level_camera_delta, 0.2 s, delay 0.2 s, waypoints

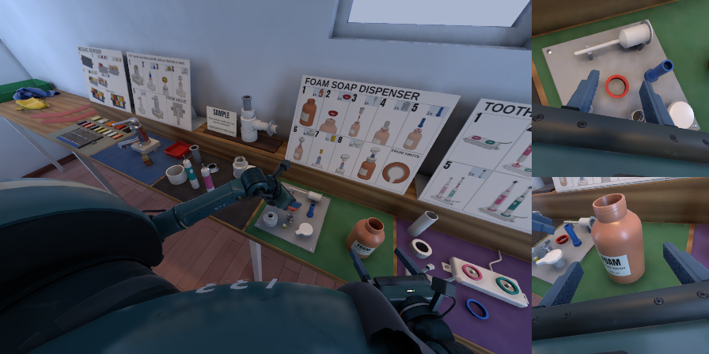R 292 470 195, -3 27 96, 100 -1 4, 110. L 92 484 395, 59 74 34, 50 -1 -86, 56. Base. Camera 548, 0 69 72, 100 0 0

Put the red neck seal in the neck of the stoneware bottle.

R501500500 L505524503501500500500 B499500500
